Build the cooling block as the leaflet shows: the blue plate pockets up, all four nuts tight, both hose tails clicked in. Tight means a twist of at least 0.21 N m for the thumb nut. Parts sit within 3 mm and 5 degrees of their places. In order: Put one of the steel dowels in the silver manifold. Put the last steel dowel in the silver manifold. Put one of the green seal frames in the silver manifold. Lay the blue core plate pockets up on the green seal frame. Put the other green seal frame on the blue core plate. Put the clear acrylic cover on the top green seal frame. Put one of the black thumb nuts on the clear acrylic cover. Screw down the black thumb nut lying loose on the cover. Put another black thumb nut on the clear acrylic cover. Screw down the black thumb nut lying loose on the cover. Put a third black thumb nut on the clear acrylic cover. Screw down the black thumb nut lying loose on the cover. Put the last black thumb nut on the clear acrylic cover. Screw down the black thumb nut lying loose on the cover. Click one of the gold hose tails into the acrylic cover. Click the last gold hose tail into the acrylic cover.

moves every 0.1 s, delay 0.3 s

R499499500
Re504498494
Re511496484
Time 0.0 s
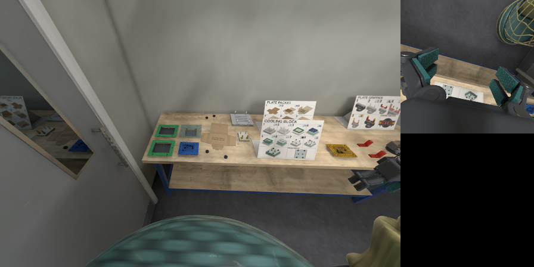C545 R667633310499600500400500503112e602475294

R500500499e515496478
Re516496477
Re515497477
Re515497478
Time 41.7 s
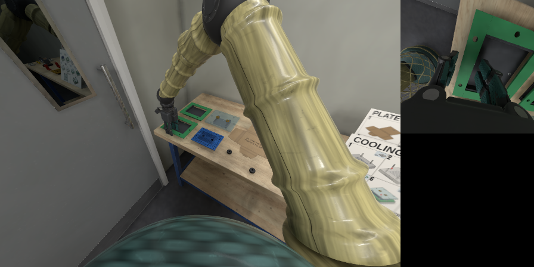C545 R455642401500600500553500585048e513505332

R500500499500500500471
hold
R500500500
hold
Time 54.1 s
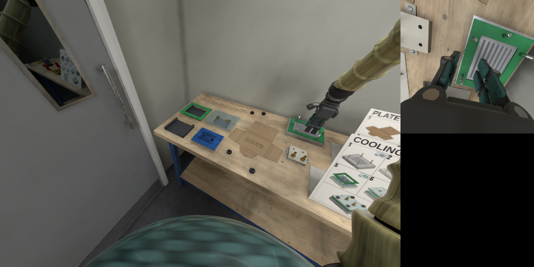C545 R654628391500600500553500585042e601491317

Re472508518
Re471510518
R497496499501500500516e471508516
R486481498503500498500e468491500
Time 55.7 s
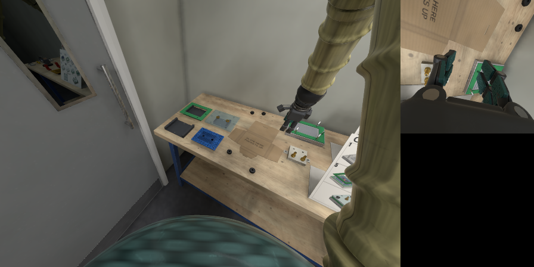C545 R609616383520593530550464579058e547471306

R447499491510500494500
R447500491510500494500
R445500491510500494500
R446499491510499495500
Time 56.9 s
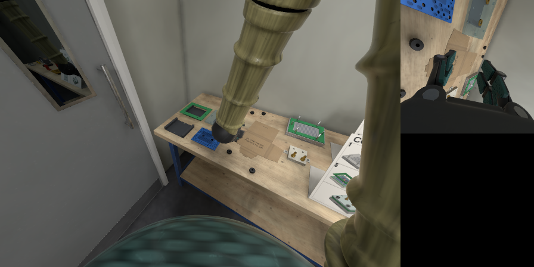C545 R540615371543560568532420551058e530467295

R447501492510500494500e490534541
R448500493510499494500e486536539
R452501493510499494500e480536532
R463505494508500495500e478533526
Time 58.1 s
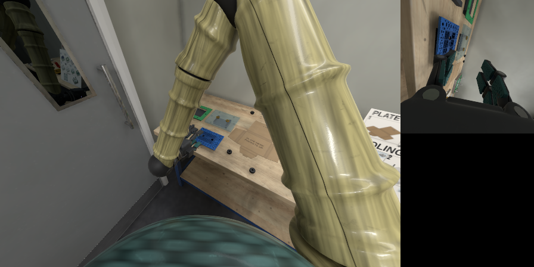C545 R493619362551526582514403522058e516496326

hold
hold
R501500500
hold
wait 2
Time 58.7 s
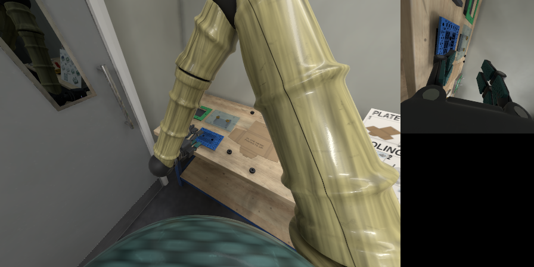C545 R493619362551526582514403522058e516496326

R501506501500500500506
R503513504
R505523508e499522517
R507532511e509536531
R510536515e509538531
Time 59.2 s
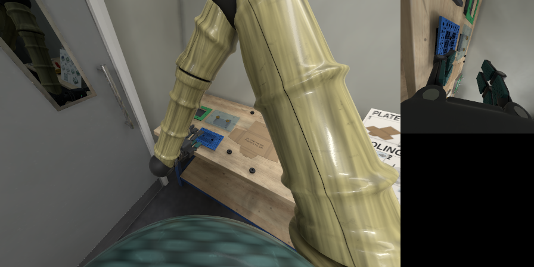C544 R494620363551526582514403522058e515497326

R512533517e503530521
R512521517e503518512
R511511517
R509505515500500500500
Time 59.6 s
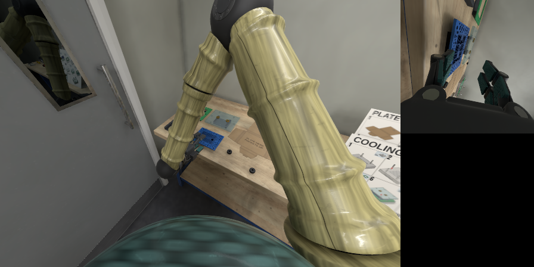C545 R496633367551526582514403522064e517509336

R506503509
R502501503
hold
R500500500
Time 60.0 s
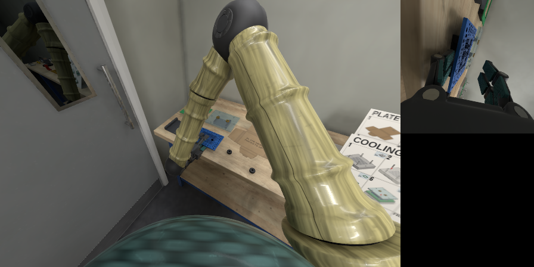C545 R501640375551526582514403522064e519515341

hold
R500499500500500500460
R500499500500500500460
R500500500500500500460
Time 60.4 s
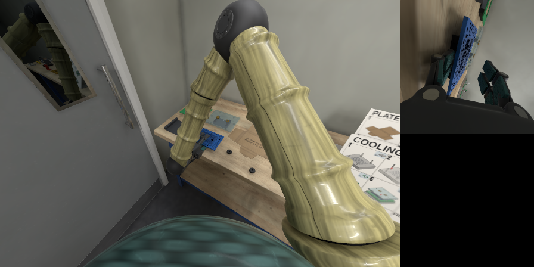C545 R502640376551526582513403522064e520515341

R500500500500500500460
R500499500500500500476
hold
hold
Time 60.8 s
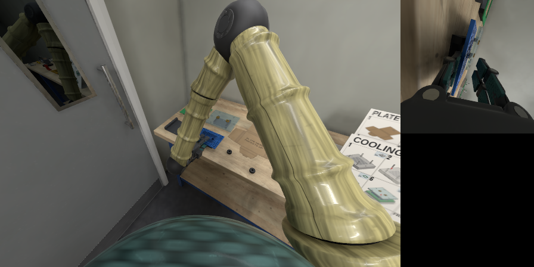C545 R502640376551526582514403522024e520515341

hold
hold
R500494500
R500486499
R501473499
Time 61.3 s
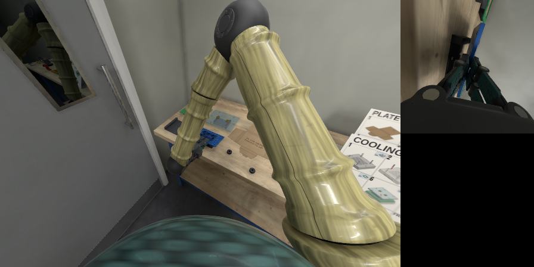C545 R502640376551526582514403522007e520515341

R502463500
R506457501
R509457501
R509464501
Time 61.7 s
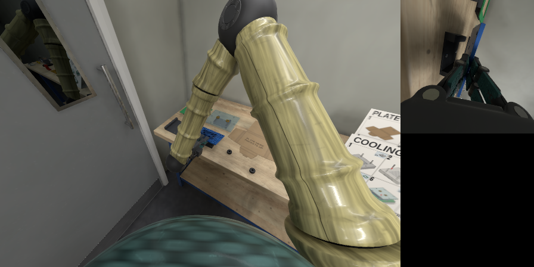C545 R502634376551526582514404523007e523509338

R509471502
R506481502
R503488501
R501494500
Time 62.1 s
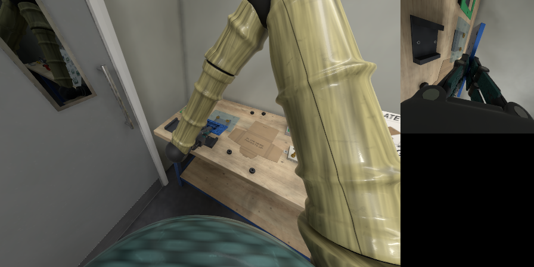C544 R505617376551527582514404523007e532495330

hold
hold
hold
hold
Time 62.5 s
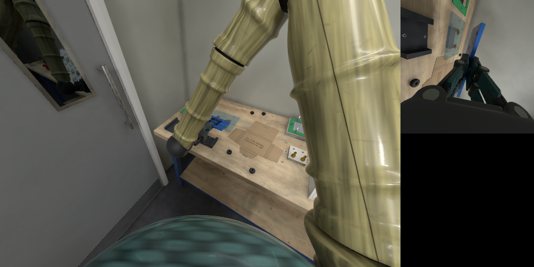C545 R507611377551526582514404523007e536491327

R503500502
R507502507e500500500
R513504512e502500500
R518505515e504500500
R524506518501500500500e506500500
R530506522e507499500
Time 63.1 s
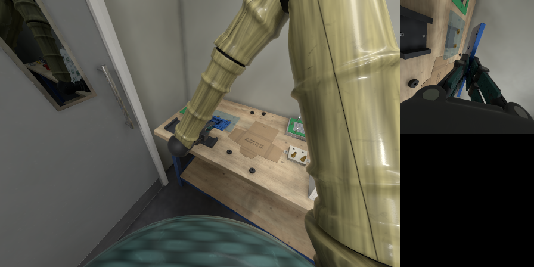C545 R509612378551526582514404523007e537491327

R535507524e508499500
R540508525e508498500
R545509525500499500500e507498500
R550508525e506497499
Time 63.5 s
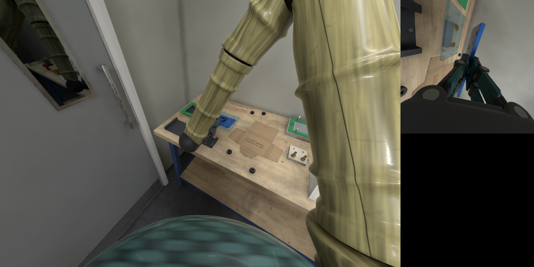C545 R519614387551526582514403522007e540490327

R554507524500499500500e505498499
R557507522500499500500e503499499
R560506519500499499500e502500500
R563505516500499499500e501502502
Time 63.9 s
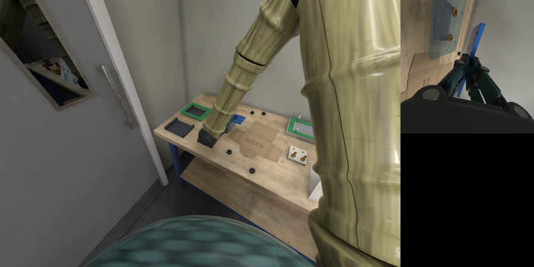C545 R538619398550526583514404522007e543490327

R566504512500499500500e501503503
R568503509501499500500e501504504
R569502505e502506506
R569500501500500499500e503507507
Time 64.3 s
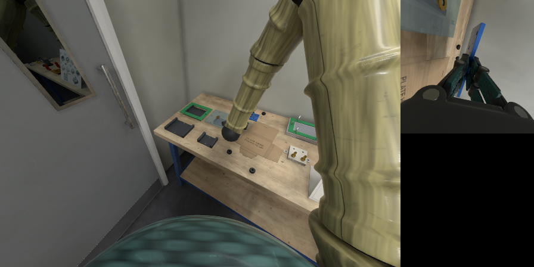C545 R564622407548527584513404523007e545490328

R569498497e505507507
R569497493500501500500e507508508
R567497489e509509508
R563495487501502499500e510509508
